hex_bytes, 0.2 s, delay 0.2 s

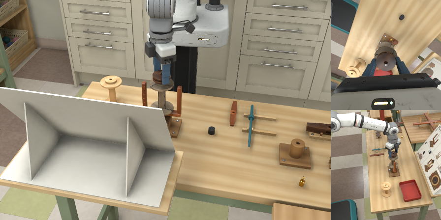R -14 619 977, 0 100 0, 40 0 -92, 55. Camera 830, 0 61 79, 100 0 0

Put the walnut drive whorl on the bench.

7FB8057FD7FC7F975D961
